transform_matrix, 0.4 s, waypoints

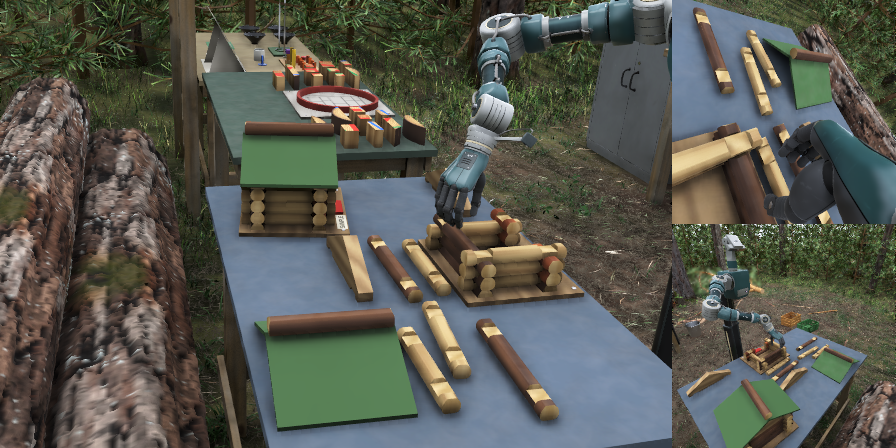R 539 -161 153, -10 -4 -99, 93 35 -10, 49, tips 15 15 124, 21 78 126, 4 79 126, -12 79 121, -28 82 110. Base. Camera 1525 1010 789, -45 -79 -41, -88 48 4
matrix: -0.352 0.931 -0.095 0.539 0.936 0.350 -0.043 -0.161 -0.007 -0.104 -0.995 0.153; gripper: 0.049; thumb: 0.015 0.015 0.124; index: 0.021 0.078 0.126; middle: 0.004 0.079 0.126; ring: -0.012 0.079 0.121; little: -0.028 0.082 0.110
base: 0.000 0.000 0.000

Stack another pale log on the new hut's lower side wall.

matrix: 0.080 0.985 -0.153 0.574 0.997 -0.080 0.004 -0.202 -0.008 -0.153 -0.988 0.117; thumb: 0.015 0.014 0.124; index: 0.021 0.079 0.126; middle: 0.004 0.078 0.126
